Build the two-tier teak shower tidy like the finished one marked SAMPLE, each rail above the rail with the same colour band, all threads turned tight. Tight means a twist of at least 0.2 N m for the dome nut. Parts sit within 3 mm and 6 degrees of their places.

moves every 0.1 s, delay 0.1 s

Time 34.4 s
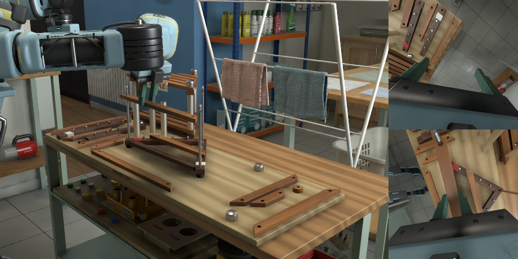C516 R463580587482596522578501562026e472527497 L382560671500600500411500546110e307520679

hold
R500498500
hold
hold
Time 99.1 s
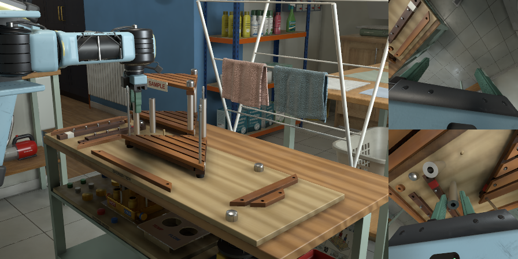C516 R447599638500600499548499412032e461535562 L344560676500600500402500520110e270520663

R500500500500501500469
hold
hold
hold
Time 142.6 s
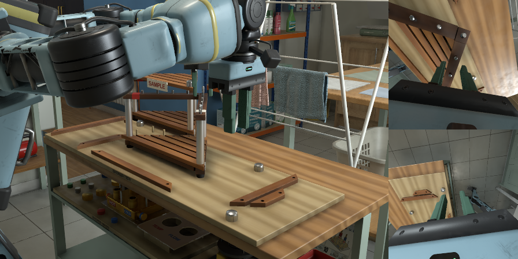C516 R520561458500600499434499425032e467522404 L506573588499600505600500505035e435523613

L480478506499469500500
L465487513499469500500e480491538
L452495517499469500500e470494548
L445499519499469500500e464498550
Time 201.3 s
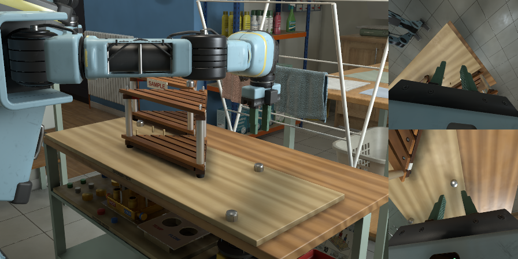C516 R545596558499600498573502569038e506532492 L392561654501600499521501598035e316519651

R499535501
R500521500
R500510500
hold
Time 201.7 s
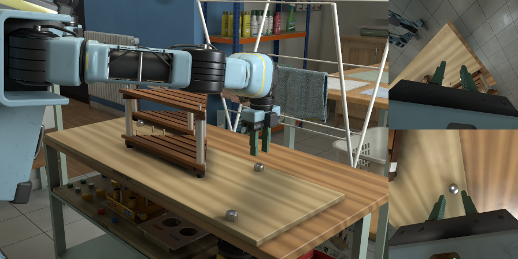C516 R545609558500600499573501569038e505539494 L392560654501600499521501598035e316519651

hold
hold
R500500500
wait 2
R500513501
R500525501
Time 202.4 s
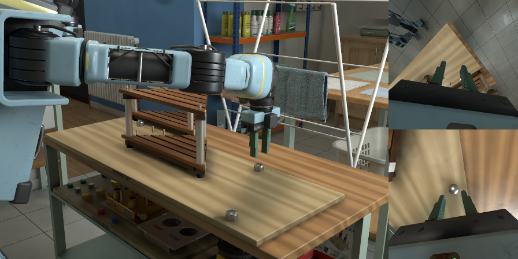C516 R545610558500600499573501569038e505540494 L392560654501600499521501598035e316519651

R500528501
R501521500
R500512500
R500504500
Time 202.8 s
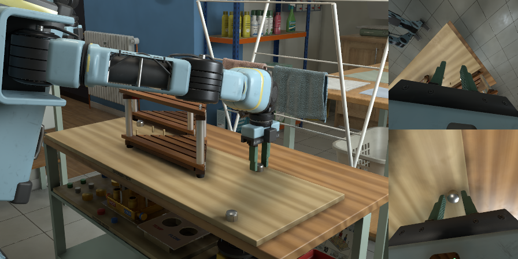C516 R545621558499600499573501569038e503545497 L392561654501600499521501598035e316519651

hold
R500500500500501500462
hold
hold
hold
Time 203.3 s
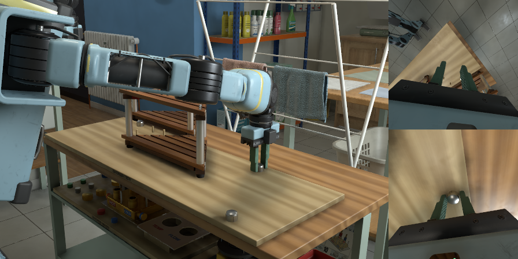C516 R545621559500600499573501568027e503546497 L392561654501600499521501598035e316519651

hold
hold
R498488502500497500500
R496476506500493500500
R490468515500483500500
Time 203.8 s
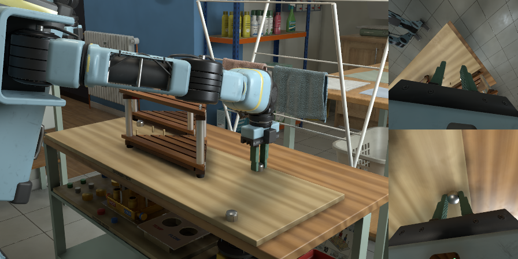C516 R545619559500600499572501569026e503545496 L392561654501600499521501598035e316520651

R482466524500472500500e501480509
R477461532500466500500
R474456535499463500500
R473452537499462500500
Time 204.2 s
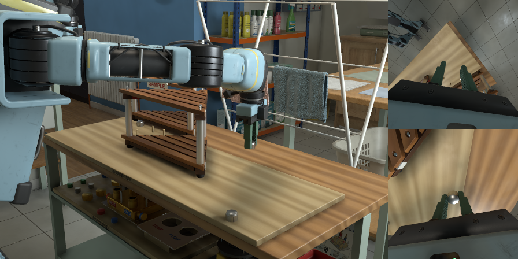C516 R538604568500600499542501591026e504537500 L392561654501600499521501598035e316520651

R473451537500463500500
R474452536500464500500
R473452537500464500500
R473452537500464500500
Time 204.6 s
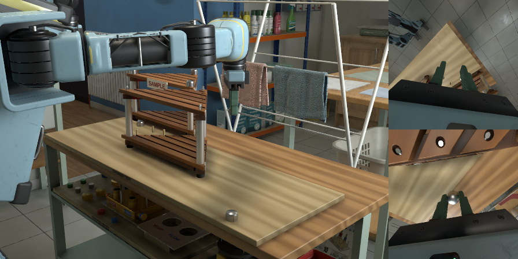C516 R526583584501600499486501599026e500527511 L392561654501600499521501598035e316520651

R474455537499463500500
R474465537499462500500
R475479535500463500500
R479491530500467500500
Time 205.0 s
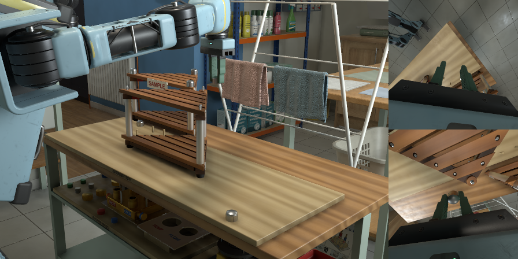C516 R514564600501600498436502577026e489518528 L392560654501600499521501598035e316520651

R484499522500474500500
R491508513500484500500
R497514506501493499500
R500511502
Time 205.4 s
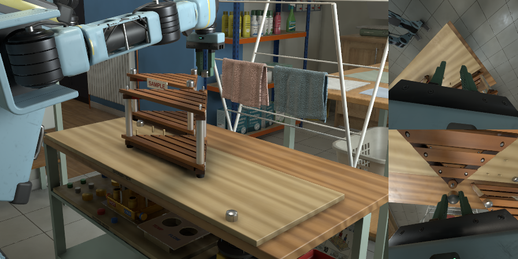C516 R507564610501600498411502546026e479518539 L392561654501600499521501598035e316520651

R500504500500499500500
R500500500
hold
hold
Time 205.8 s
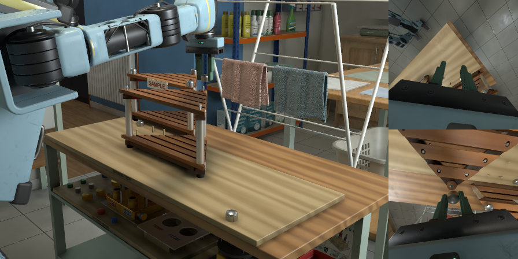C516 R507566610502600499410502544026e479520538 L392560654501600499521501598035e316520651

hold
R497501493
R494503487501501501500
R496506489501501501500
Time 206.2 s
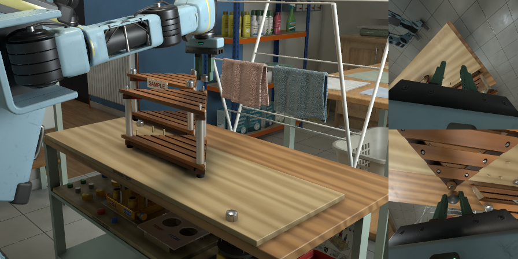C516 R506567609502600499410502544026e482520536 L392561654501600499521501598035e316520651

R499508495
R499507500
R499506501
R500506500
